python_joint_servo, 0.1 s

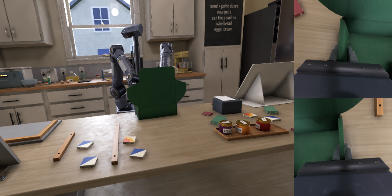R joints -49 30 -35 109 -27 25 37, 518 -105 848, 51 -1 -86, 1 -100 1, 9. L joints -43 27 -28 109 -34 27 44, 517 111 852, 51 0 -86, 1 -100 1, 27. Torso joints 363. Base. Camera 1424 -221 1142, -96 19 -22, 21 98 -6
right.servo_j([-0.854, 0.526, -0.616, 1.895, -0.464, 0.437, 0.647])
right.gripper.move(0.009)
left.servo_j([-0.744, 0.475, -0.483, 1.901, -0.599, 0.466, 0.759])
left.gripper.move(0.027)
torso.move(0.363)
base.move(0.000, 0.000, 0.000)

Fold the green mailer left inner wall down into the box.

right.servo_j([-0.855, 0.536, -0.616, 1.894, -0.465, 0.438, 0.648])
right.gripper.move(0.007)
left.servo_j([-0.730, 0.476, -0.483, 1.907, -0.599, 0.460, 0.748])
left.gripper.move(0.018)
torso.move(0.362)
base.move(0.000, 0.000, -0.001)
